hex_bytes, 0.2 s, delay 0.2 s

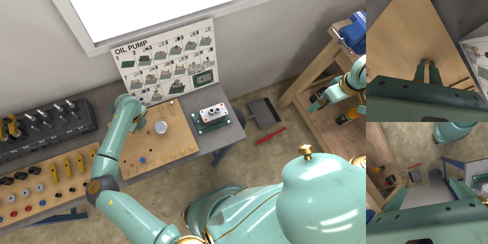R 502 718 337, 0 100 0, -93 0 -38, 110. L -193 915 322, 0 100 0, 48 0 88, 12. Base. Camera 953, 0 94 35, 100 0 0

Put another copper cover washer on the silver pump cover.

8008008008008008000006C08E068F800800800EB9800800800
